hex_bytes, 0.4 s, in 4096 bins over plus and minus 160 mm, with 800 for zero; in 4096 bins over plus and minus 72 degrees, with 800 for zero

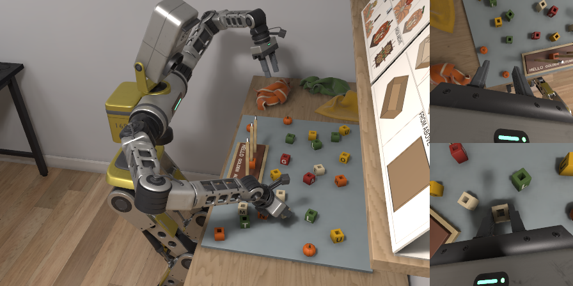R 182 978 968, 55 77 34, 53 0 -85, 29. L 189 753 1482, 30 93 -23, -60 0 -80, 47. Base. Camera 1027, -2 59 81, 100 4 0

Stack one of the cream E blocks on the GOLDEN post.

AB95CE58576F8048B0D2F80080080080080080092F800800800
